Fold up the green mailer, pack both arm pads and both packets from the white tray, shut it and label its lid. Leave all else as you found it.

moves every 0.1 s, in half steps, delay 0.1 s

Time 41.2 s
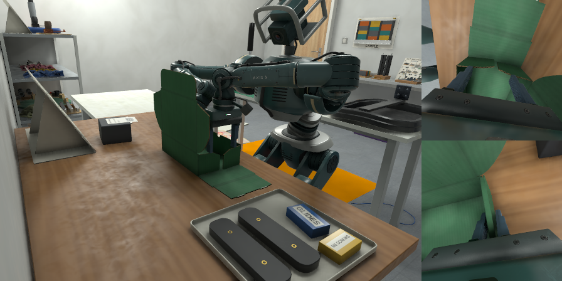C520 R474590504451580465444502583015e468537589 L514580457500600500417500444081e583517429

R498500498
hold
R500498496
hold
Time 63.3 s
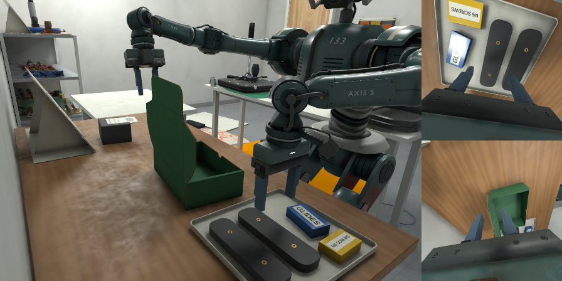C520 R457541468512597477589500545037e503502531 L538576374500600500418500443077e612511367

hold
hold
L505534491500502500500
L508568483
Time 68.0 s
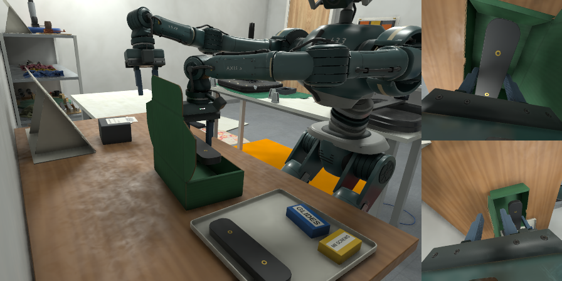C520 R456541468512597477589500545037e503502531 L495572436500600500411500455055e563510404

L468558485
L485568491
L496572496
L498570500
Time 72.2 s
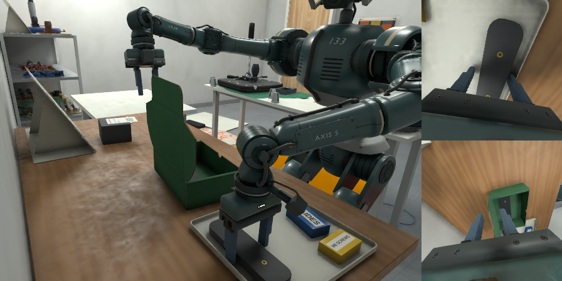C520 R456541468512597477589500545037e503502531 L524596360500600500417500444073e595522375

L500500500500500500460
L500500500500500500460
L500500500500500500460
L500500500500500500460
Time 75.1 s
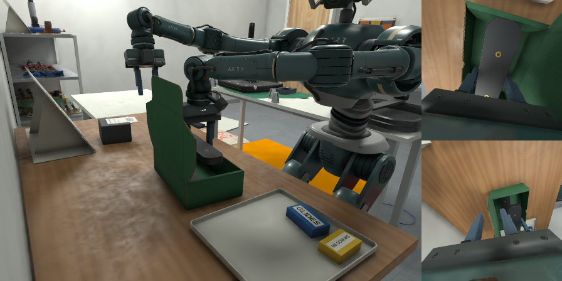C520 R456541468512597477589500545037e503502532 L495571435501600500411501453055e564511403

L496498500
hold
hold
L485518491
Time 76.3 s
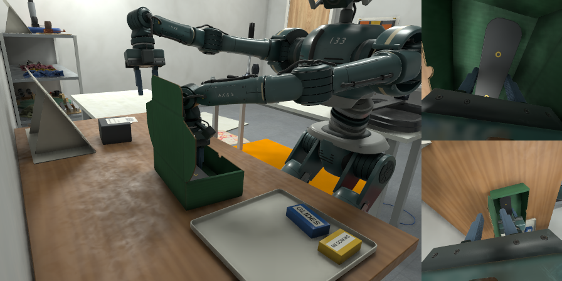C520 R456541468512597477589500545037e503502532 L490590433500600500411500454055e560521412

hold
hold
hold
hold
L500454500e503468488
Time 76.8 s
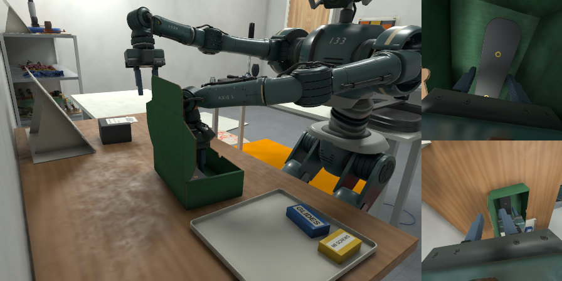C520 R456541468512597477589500545037e503502531 L490591433500600500411500454067e560522413

L506410499e502444476
L530402495500500500503
L557424489500500500511
L578452456500498500500
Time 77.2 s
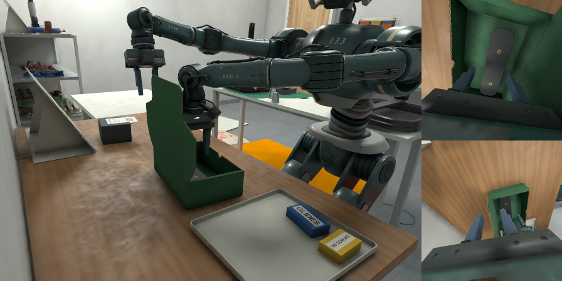C520 R456541468512597477589500545037e503502531 L494575432500600500411500454075e562514407

L592478427500496498509
L596492411502494498500e587486403
L596496411502494498508
L596496411500494498500
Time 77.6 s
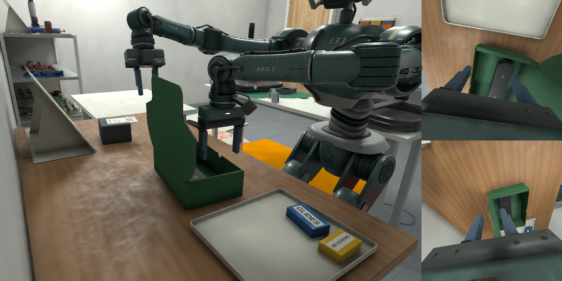C520 R456541468512597477589500545037e503502531 L514570417499600500413499451091e578509386

L598498408500494498504
L598502408500496498500
L598508410500496498500e614498453
L596514411500494498500e615500463
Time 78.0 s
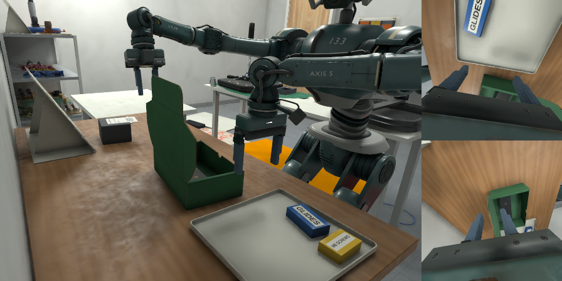C520 R456541468512597477589500545037e503502531 L535569398500600500415500448099e601508371

L594516411500494500500e612504475
L596520411500496498500
L594518411500496498500
L592516413500494500500
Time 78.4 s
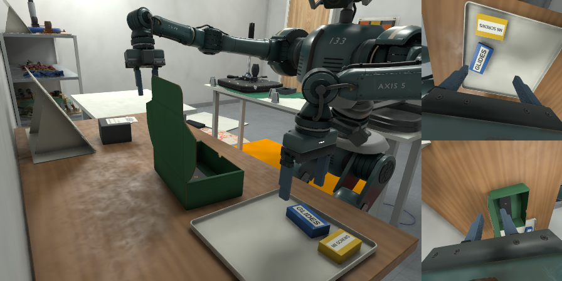C520 R456541468512597477589500545037e503502532 L556573378500600500417500444099e626509365

L585516422
L554510451
L520504480498498498500
hold
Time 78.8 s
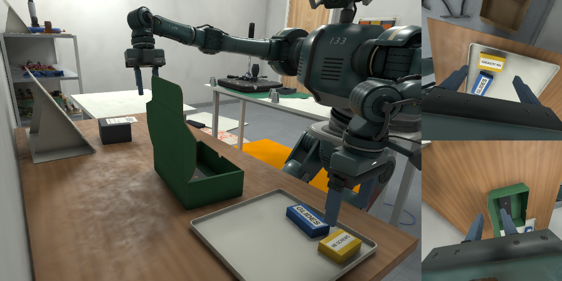C520 R457541468512597477589500545037e503502531 L571576365499600500418500442099e645511366

L500500500
hold
hold
L500536500
L502568502
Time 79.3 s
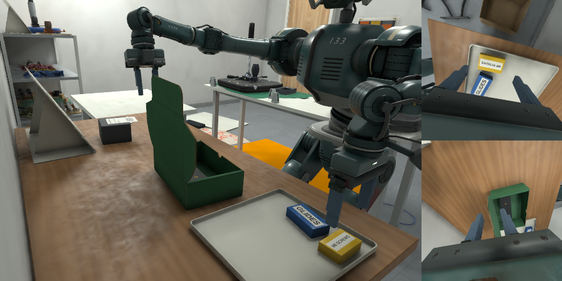C520 R456541468512597477589500545037e503502531 L571576365500600500419500442099e645511366

L502570502502502500500
L500554500
L500546500e486504497
L500542502
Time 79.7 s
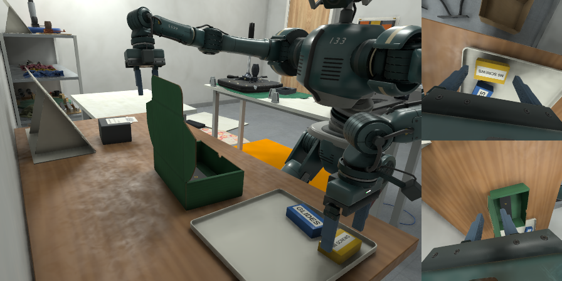C520 R456541468512597477589500545037e503502531 L571589365500600500418501443099e643514365

L500524500
hold
L500502500
L500500500500500500460
L500500500500500500460
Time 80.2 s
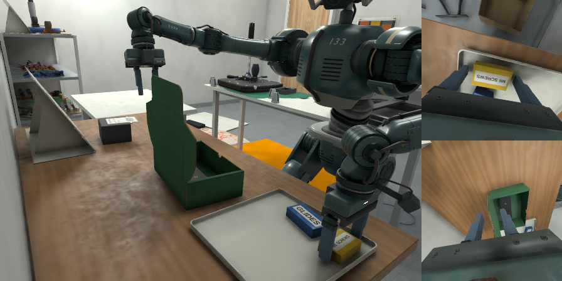C520 R456541468512597477589500545037e503502531 L571595365500600500418500443099e641514365

L500500500500500500460
L500500500500500500460
L500500500500500500460
L500500500500500500490
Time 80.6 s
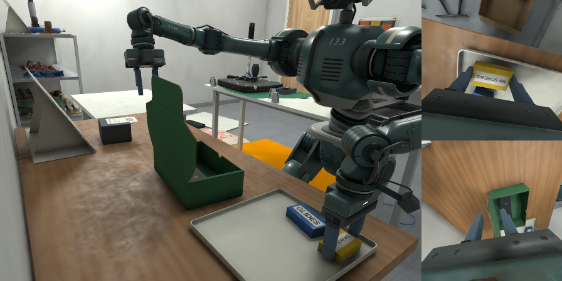C520 R456541468512597477589500545037e503502531 L571595365500600500418500443076e641514365

L500500500500500500490
L500500500500500500490
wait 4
L500458500
L498418502
L489402511500508500500
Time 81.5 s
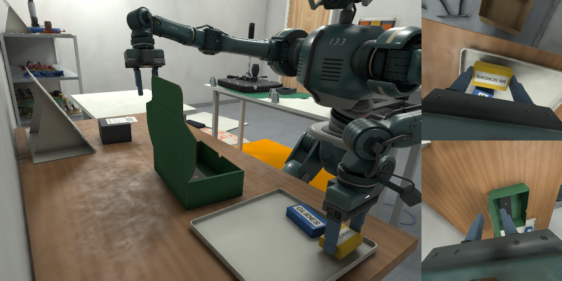C520 R456541468512597477589500545037e503502531 L571589365500600500418500443075e642513365

L474412527500522500500
L447436553500542500500
L425462577500560500500
L414478589500568500500e401488497
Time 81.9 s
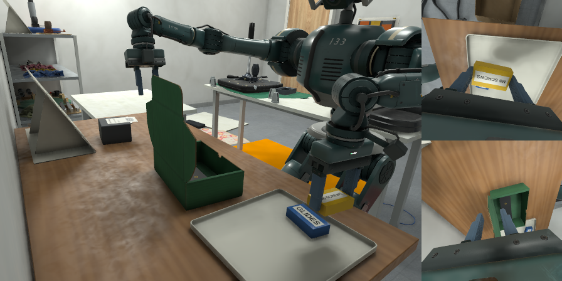C520 R457541468512597477589500545037e503502531 L563573373500600500407500463075e639510365

L412484591500570500500e394484506
L412488593500572502500
L410490593500572502500
L410494593502570502500
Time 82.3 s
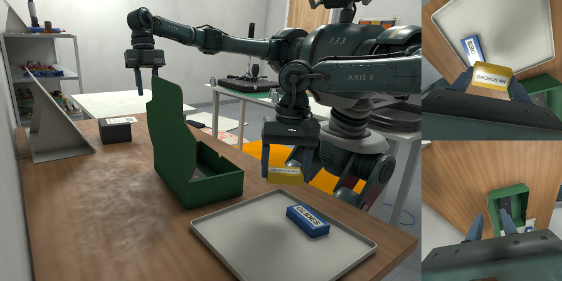C520 R456541468512597477589500545037e503502532 L543569393500600500401500516075e616508366

L412500593502570500500e388502545
L412504593500570502500e391502555
L412508593500572502500e399504562
L414508589500570502500e406508569
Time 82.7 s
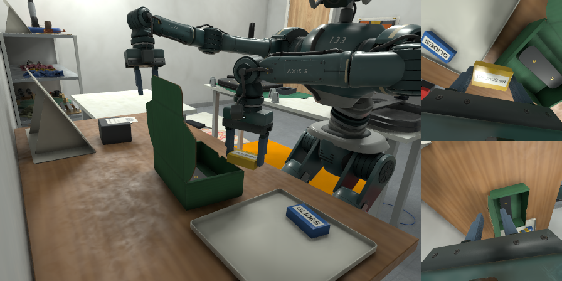C520 R456541468512597477589500545037e503502532 L524570414501600500424501565075e591508376

L419506582500564502500e418506572
L449504553500540502500e452504547
L480502520500516502500e484502518
hold
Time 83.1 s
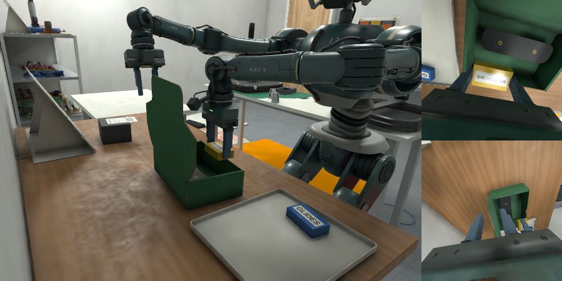C520 R456541468512597477589500545037e503502531 L510571428501600499454501589075e574510390

hold
hold
hold
L502528498
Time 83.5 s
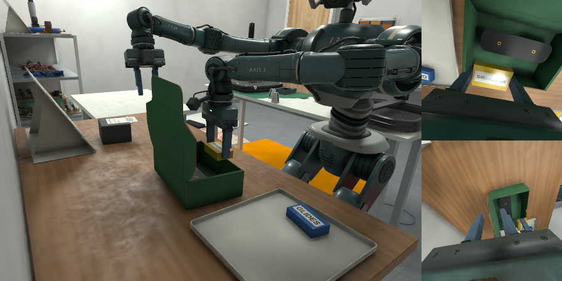C520 R456541468512597477589500545037e503502532 L510571428500600500454500589075e574510390

L502556498500498500500
L502570500
L500568502
L500564500e495528509
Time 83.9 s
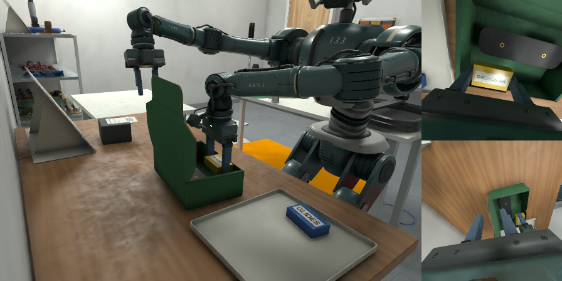C520 R456541468512597477589500545037e503502532 L510583427500600500453500588075e574515390

L498556498e495522509
L491542495
L489530495500500500511
L494514497
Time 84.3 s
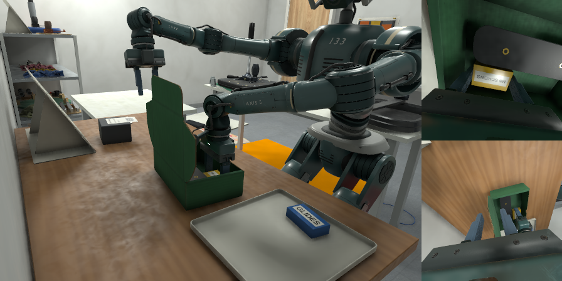C520 R456541468512597477589500545037e503502531 L509594427500600499454501589076e573521392

L498504500
hold
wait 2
L500456500
L500412498
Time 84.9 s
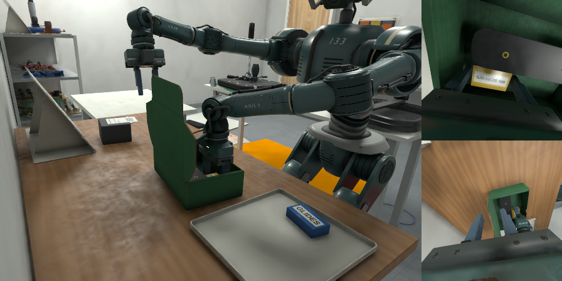C520 R456541468512597477589500545037e503502531 L508595427501600499454501589086e572522393

L502394496
L511404491500500500509e514448481
L541432468500502500500e540458456
L575462441500504500513e570472435
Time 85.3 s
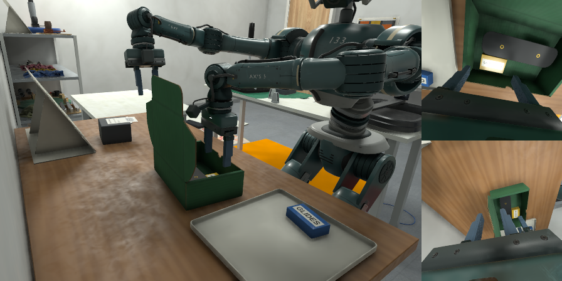C520 R456541468512597477589500545037e503502532 L510573425499600500454500589095e574512390

L593484425500506498500
L597492422502506498505
L599502422500506500500
L599510422500506500500
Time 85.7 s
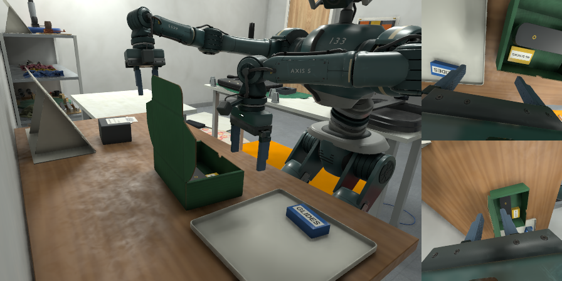C520 R456541468512597477589500545037e503502531 L530569409499600500457500590109e592508375

L597518422500506498500e611504461
L597524422500504498500e614502471
L596526427500504498500
L586526434500504498500
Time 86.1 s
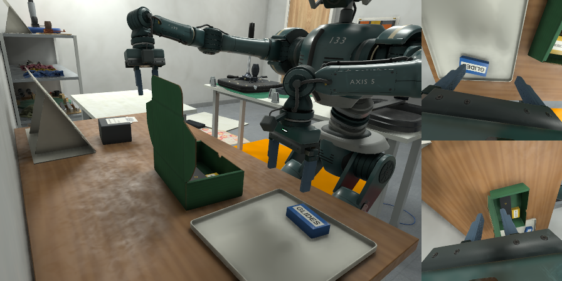C520 R456541468512597477589500545037e503502532 L552573393499600500461500592109e617509366

L554516457
L522508482500502500500
L504502498
hold
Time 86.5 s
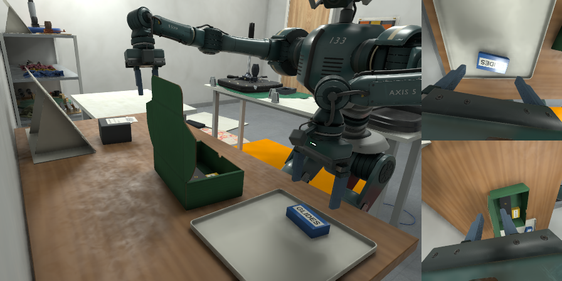C520 R456541468512597477589500545037e503502532 L562576385500600500463500593109e633510365

hold
hold
L496534500
L494566503
L496566502
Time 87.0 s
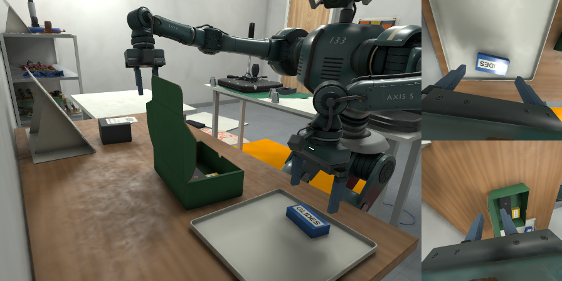C520 R456541468512597477589500545037e503502532 L561581386500600500463500593109e632511365

L498550500
L500546500
L500542502
L500524500
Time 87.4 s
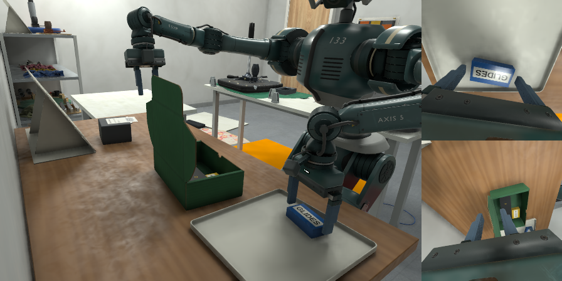C520 R456541468512597477589500545037e503502532 L561592386500600500463500593109e629516365

hold
L500500500
L500500502500500500460
L500500500500500500460
L500500500500500500460
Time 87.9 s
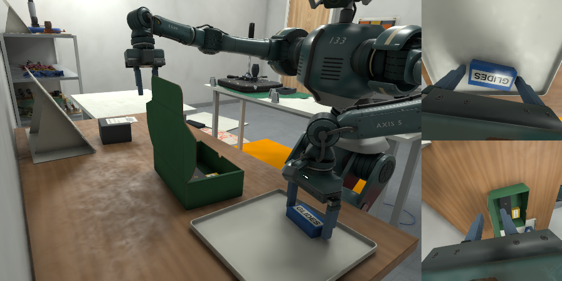C520 R456541468512597477589500545037e503502532 L561595386500600500463500593107e629517365

L500500500500500500460
L500500500500500500460
L500500500500500500490
L500500500500500500490
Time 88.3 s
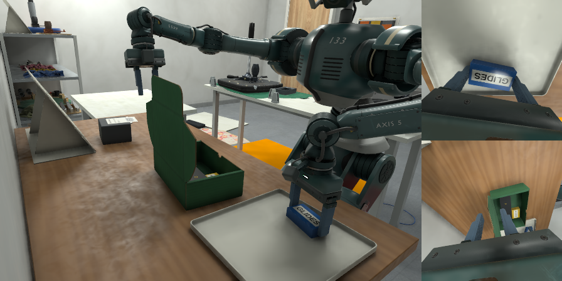C520 R456541468512597477589500545037e503502532 L561595386500600500463500593088e629517365

L500500500500500500490
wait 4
L500458500e508476497
L498416502
L487400513
L473412529
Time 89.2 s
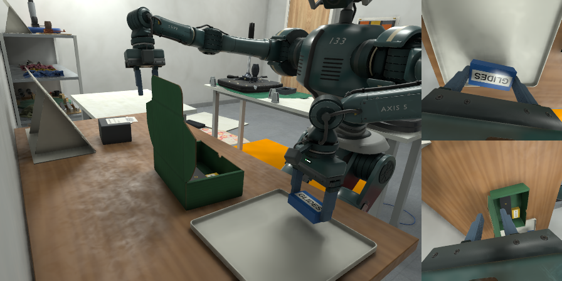C520 R456541468512597477589500545037e503502531 L560583386499600500463500593088e630513365

L445438555500498498500
L421464582500496498500
L410480593500496500500e380488525
L411484595500496500500
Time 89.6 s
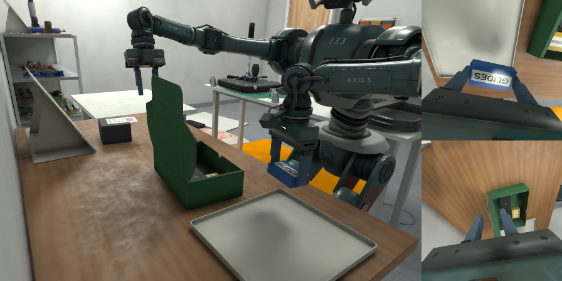C520 R456541468512597477589500545037e503502531 L547571400501600500461501592088e616509366

L413488595500496500500
L411492595502496502500
L411498595502496502500
L409502595500496502500e401500576
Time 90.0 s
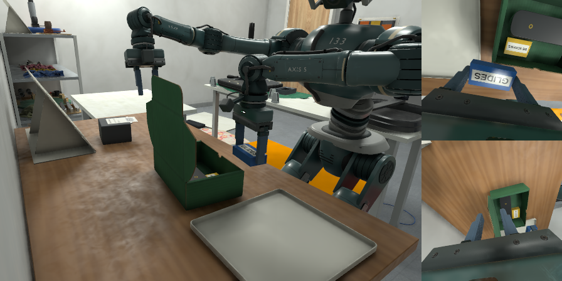C520 R456541468512597477589500545037e503502531 L527569421501600500458500591088e591508376

L411506595500496502500e404502587
L410506593500496502500e416506592
L410508591500496502500e423510602
L418508584500496502500e437510602
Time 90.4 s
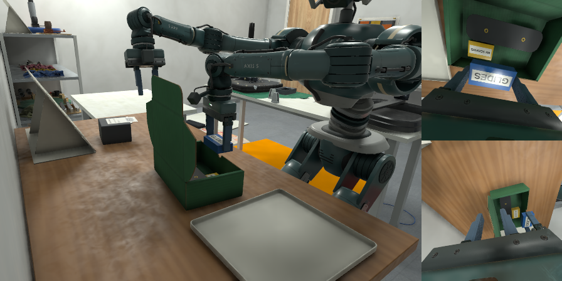C520 R456541468512597477589500545037e503502532 L507570441501600500455500589088e570509395

L449506553e460506570
L480502520
hold
hold
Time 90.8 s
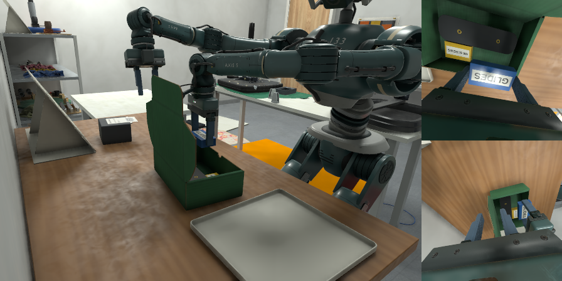C520 R456541468512597477589500545037e503502532 L498571451500600500454500589088e560510410

hold
hold
L496530498
L494558497
L496570498
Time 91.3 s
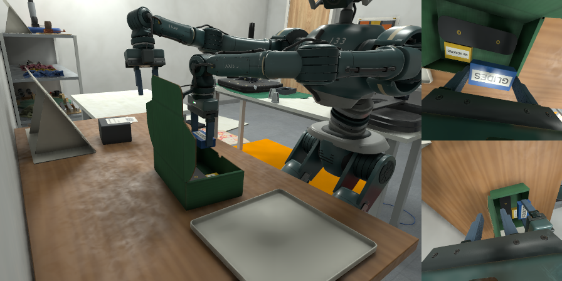C520 R456541468512597477589500545037e503502531 L498573451500600500454500589088e560512411

L498568500500498500500
L498564500
L496558498
L494544497
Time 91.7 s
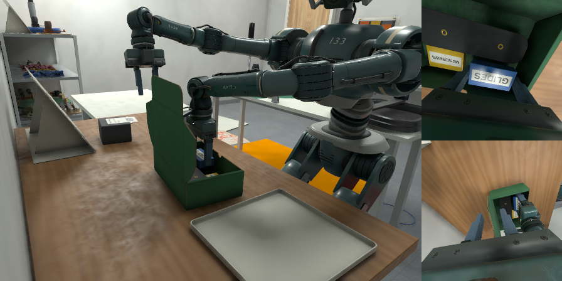C520 R456541468512597477589500545037e503502531 L497588450500600500453500588088e560520413

L491530495500500500511
L494514497
hold
hold
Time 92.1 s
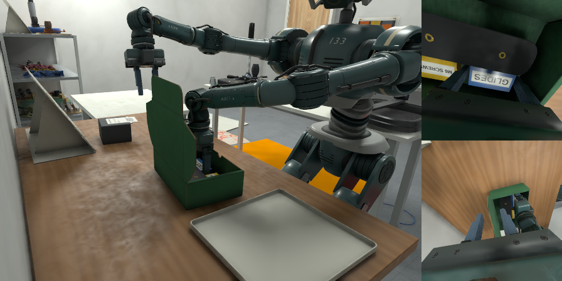C520 R456541468512597477589500545037e503502531 L495595450501600500453501588099e560524416

L500500500
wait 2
L500458500e497470492
L500416498e500450482
L501398494500502502500e500442478
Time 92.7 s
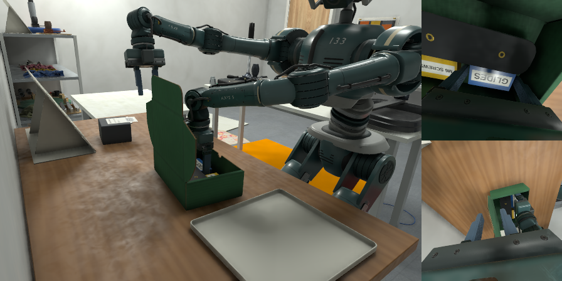C520 R456541468512597477589500545037e503502531 L495592450500600500453500588099e560522415

L505404487500508500500
L511416465496520502500
L519430442494532505500
L525444423494540505500
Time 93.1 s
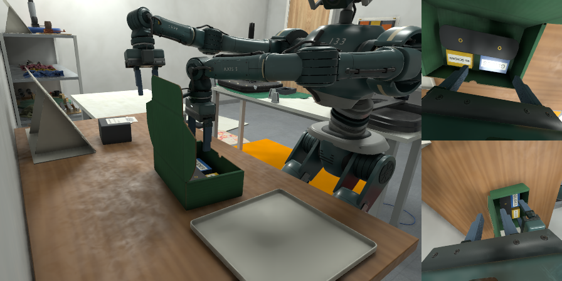C520 R456541468512597477589500545037e503502531 L497571446499600499460501592099e561510409

L526452417494544505500
L526454415492546505500e544468440
L528454415492546505500e551468441
L528454417492546505500e553474445
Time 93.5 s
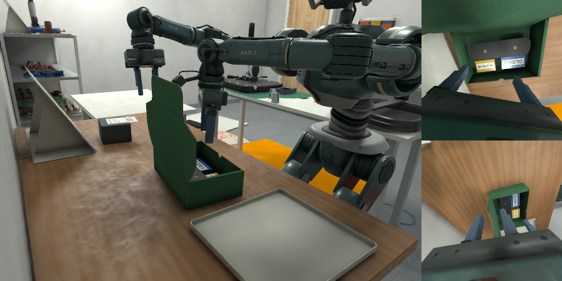C520 R456541468512597477589500545037e503502531 L502560429494600495491505600099e570504394

L528456417492546505500e555480449
L524454415492546505500
L520458416497548506488
L507468421507550513500
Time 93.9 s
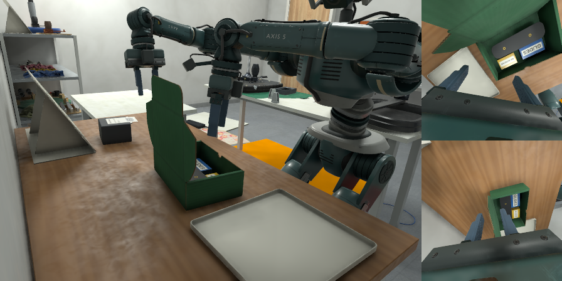C520 R456541468512597477589500545037e503502532 L509550410488599493526510596099e583499383

L491480427518552520477
L478492436526550524500
L469500449532546523477
L464504455534546525500
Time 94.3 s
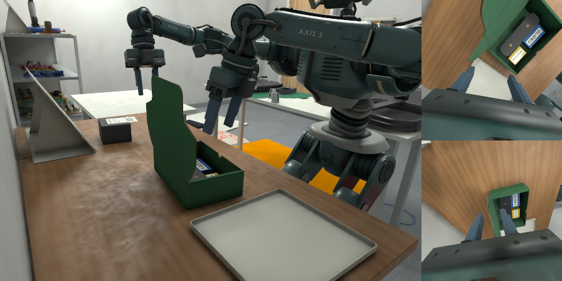C520 R456541468512597477589500545037e503502532 L508544394475596511559506581071e594503375

L464504457534544525477
L470504463530538521500
L475502470524530518500
L479502474519526514500
